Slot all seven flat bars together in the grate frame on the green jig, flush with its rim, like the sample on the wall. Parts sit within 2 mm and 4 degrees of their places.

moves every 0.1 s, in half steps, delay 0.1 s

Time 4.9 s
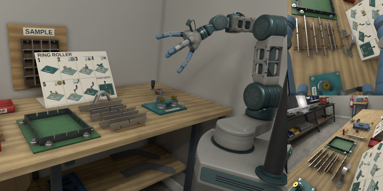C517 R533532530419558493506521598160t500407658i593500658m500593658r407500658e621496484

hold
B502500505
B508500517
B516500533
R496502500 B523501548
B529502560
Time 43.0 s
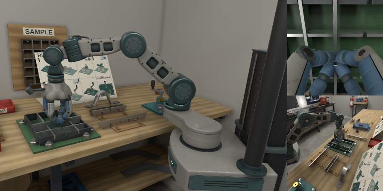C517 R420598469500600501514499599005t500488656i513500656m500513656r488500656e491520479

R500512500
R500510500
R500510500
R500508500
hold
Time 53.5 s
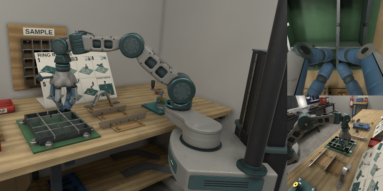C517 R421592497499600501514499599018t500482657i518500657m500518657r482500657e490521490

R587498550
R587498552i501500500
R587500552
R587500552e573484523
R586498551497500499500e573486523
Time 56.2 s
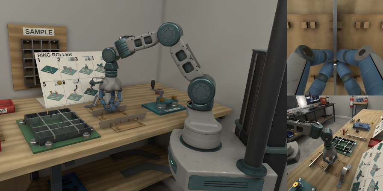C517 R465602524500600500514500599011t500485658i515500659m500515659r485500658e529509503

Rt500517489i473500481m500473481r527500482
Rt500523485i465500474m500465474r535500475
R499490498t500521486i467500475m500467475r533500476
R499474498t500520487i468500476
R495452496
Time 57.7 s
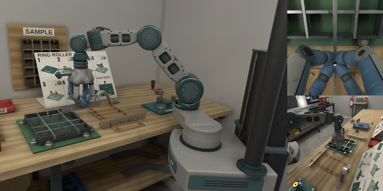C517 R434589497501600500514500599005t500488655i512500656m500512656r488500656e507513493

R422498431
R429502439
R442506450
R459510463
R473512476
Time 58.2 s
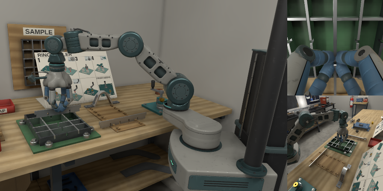C517 R416590481500600501514499599005t500488655i512500656m500512656r488500656e489520484

R486512487
R494506494
Re500506500
R500498500
hold
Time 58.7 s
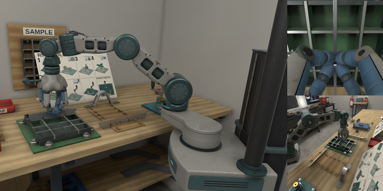C517 R413592478500600501514499599005t500488655i512500656m500512656r488500656e485522481

hold
R500502500502500499500
R500508500
R500510500
R501510502
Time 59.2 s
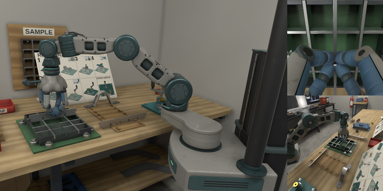C517 R413594478500600501514499599005t500488655i512500656m500512656r488500656e485523481

R500508500
R500510500
R500510500
R500510500
R502510499
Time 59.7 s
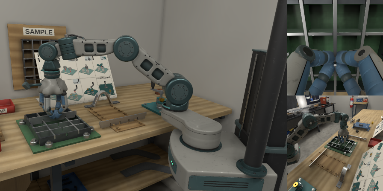C517 R413596478500600501514499599005t500488655i512500656m500512656r488500656e485524481

R502510499t500519488
R501508502
R500508500
R500510500
R500510500
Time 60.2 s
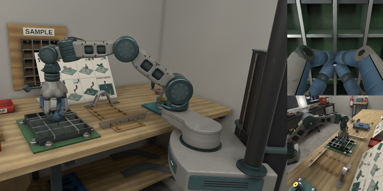C517 R413599478500600501514499599005t500488655i512500656m500512656r488500656e485525481

R500510500
R500508500
R500504500
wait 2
Rt500510495i483500490m500482490r518500490
Rt500499500i500500501m500501500r500500501
Rt500498500i502500500m500502500r498500500
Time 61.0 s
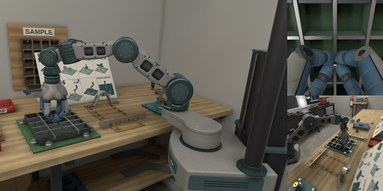C517 R413601479500600501514499599006t500487656i512500656m500512656r487500656e484525482

R500496500t500497500i503500500m500503500r497500500
R500482500i502500499r498500499
R504466500m500501499
R526458506
R553464514t500499500i502500500m500502500r498500500e553472516
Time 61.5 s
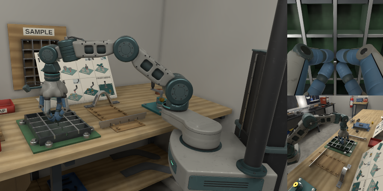C517 R414598478500600501514499599013t500484656i516500657m500516657r484500657e485524481

R579476522t500498501i503500501m500503501r497500501
R597492526t500498501
R603498525t500498501
R603498525
R604498526i501500500m500501500r499500500
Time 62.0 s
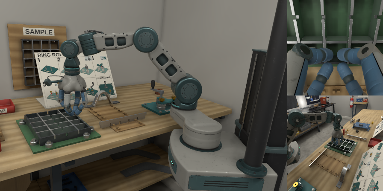C517 R434593484499600502514498599017t500482657i518500657m500518657r482500657e505514487

R604500526497500499500
R604500526
R602500527
R600500527
R596500524
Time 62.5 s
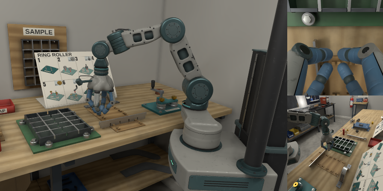C517 R462593491499600501514499599019t500481657i519500657m500519657r481500657e530504491

R585502521
R573504519e561496498
R553506514e545498498
R540506510499500498500
R519504505
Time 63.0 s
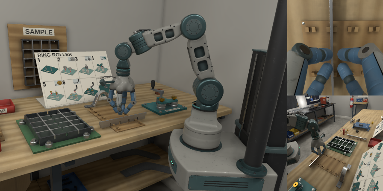C517 R483594497499600501514499599019t500481657i519500657m500519657r481500657e549500491

hold
R500500500
hold
hold
R500512500
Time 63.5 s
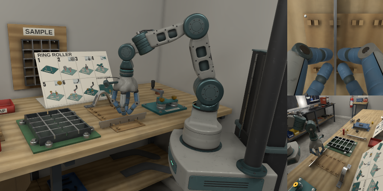C517 R485594497500600500514500599019t500481657i519500657m500519657r481500657e551499492

R500524500
R500530500
R500526500
R500520500
R500514500
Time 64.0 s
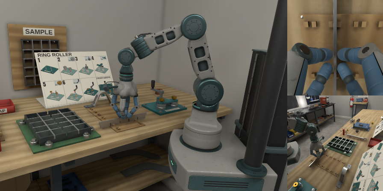C517 R485600497500600500514500599019t500481657i519500657m500519657r481500657e548500492

hold
hold
hold
Rt500504500i495500500m500496500r504500500
hold
Rt500504500m500496500r504500500
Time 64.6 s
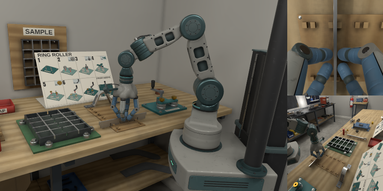C517 R485601497500600500514500599018t500482657i519500657m500519657r481500657e548501492

Rt500504500i495500500m500495500r504500500
Rt500499500i501500500m500495500r505500500
Rt500504498i493500497m500493497r506500497
Rt500513492i479500487m500481488r519500488
Rt500522487i467500478m500470478r530500478
R499490498t500522485i466500475m500467475r533500475
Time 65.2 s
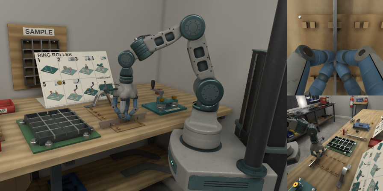C517 R485602497500600500514500599007t500487656i513500657m500513657r487500657e548501492

R500472500t500521487i468500476r532500477
R495452498500498500500m500469477r531500477
R488434495500496500500
R471440489500484500500
R449468483500462500500
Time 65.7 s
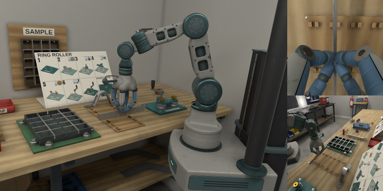C517 R483591497499600500512500599005t500488655i512500656m500512656r488500656e550499492

R430492477499446498500
R419500474500442500500
R417498471501442502500
R417498471501442502500
R415500472501442502500e424526492
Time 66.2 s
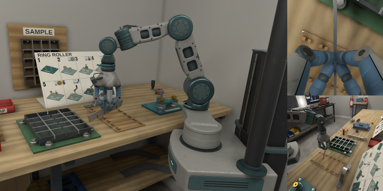C517 R464588490500600500463500593005t500488655i512500656m500512656r488500656e535502491

R415500472501442502500e425530489
R418498472501442502500
R418498472501442502500
R417500471501440502500
R417500471501440502500
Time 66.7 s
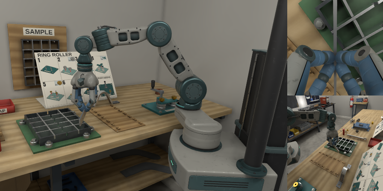C517 R442589483500600500421500561005t500488655i512500656m500512656r488500656e515509488

R420498472501442502500
R424498474501446502500
R434502477501456502500
R448506481501472502500e450532484
R461510488501486502500
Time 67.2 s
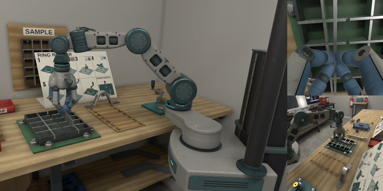C517 R422589476499600500402499518005t500488655i512500656m500512656r488500656e495516483

R472514491
R483512494
hold
R500498500
hold
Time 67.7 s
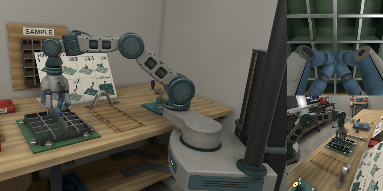C517 R417592474499600500401499514005t500488655i512500656m500512656r488500656e489521481

hold
Rt500519488i468499477m500468476r531499477
R500502500
R498508501497500499500
R500510500
R501508502
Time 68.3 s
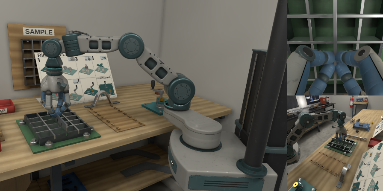C517 R417593474499600500401499514005t500488655i512500656m500512656r488500656e489521481

R502508499
R500510500
R500510500
R500508500
R500508500
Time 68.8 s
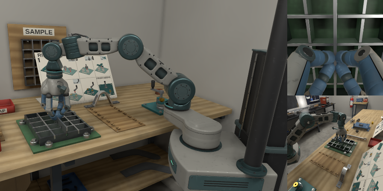C517 R417595474499600499401499515005t500488655i512500656m500512656r488500656e489522482

R500510500
R500510500
R500508500i468499477r531499477
R500508500i468499477r531499477
R502510499i468499477r531499477
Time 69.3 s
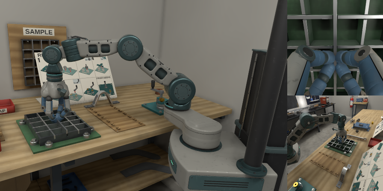C517 R417599474499600499401499515005t500488655i512500656m500512656r488500656e488523482

R502510499i468499477r531499477
R500508500i468499477r531499477
R500504500i468499477r531499477
Ri468499477r531499477
Ri468499477r531499477
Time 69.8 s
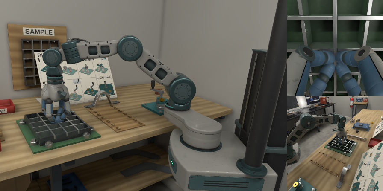C517 R417601474499600499401499515005t500488655i512500656m500512656r488500656e488523482

Rt500519489i468499477r531499477
Ri468499477r531499477
R500502500t500510495i483499490m500482489r517499490
Rt500500499i501500500m500501500r501500500
R500500500t500498500i502500500m500502500r498500500
Rt500497500i503500500m500503500r497500500
R500490500t500498500
R500472500
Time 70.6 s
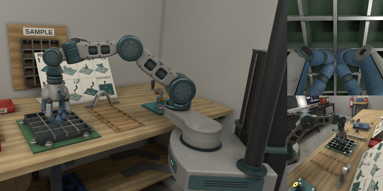C517 R417601474499600499401499514009t500486656i514500656m500514656r486500656e488523481

R501452502499500503500
R507436501499500507500i502500500m500502500r499500500
R513434502499500519500t500487501i514500501m500514501r487500501
R520442503497500536500t500474502i526500501m500526501r474500501
R525448504496500546500i528500501m500528501r471500501
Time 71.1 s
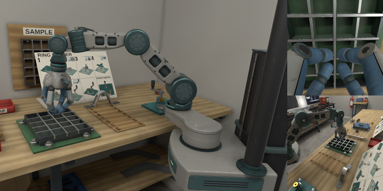C517 R418587474489599499402489514025t500478656i522500657m500522657r479500657e494517482

R528448505494500551500t500480500e629456522
R527450503494498551500t500490500m500511500e629462517
R527450503494500551500e626466512
R527450503496500550500
R527454503495500549500i501500500r499500500
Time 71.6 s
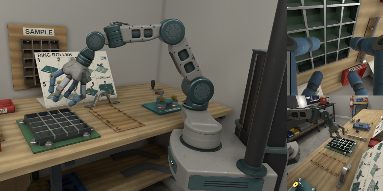C517 R424573475445584495417447516074t500453658i546500658m500547658r453500658e526506487

R523458503495500544500
R520466503495500537500
R512478500498498524500
R504490500
hold
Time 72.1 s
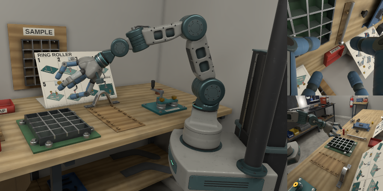C517 R428564476422562492438424518075t500453658i547500658m500547658r453500658e547501487

hold
hold
hold
hold
hold
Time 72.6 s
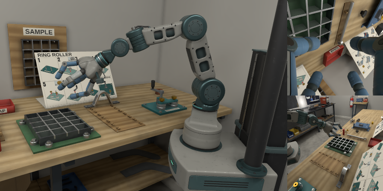C517 R428564476422562492438424518075t500453658i547500658m500547658r453500658e547501487

hold
hold
hold
hold
hold
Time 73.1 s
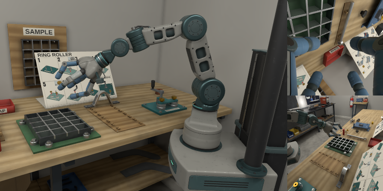C517 R428564476422562492438424518075t500453658i547500658m500547658r453500658e547501487

done
